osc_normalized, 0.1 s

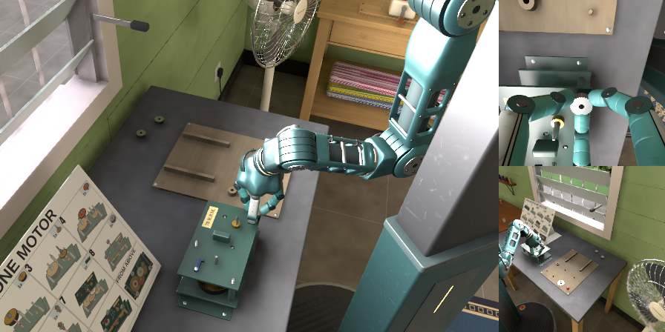R 152 270 95, -1 0 -100, -91 -41 1, 20, tips 0 -19 151, 15 9 151, -16 9 151. Base. Camera -434 617 892, 63 -34 -70, -40 -91 9

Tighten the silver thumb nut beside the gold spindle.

[0.001, 0.002, -0.001, -0.003, -0.003, -0.266, 0.95, 0.000, -0.009, 0.003, 0.010, 0.006, 0.006, -0.013, 0.006, 0.006, 0.000, 0.000, 0.000]
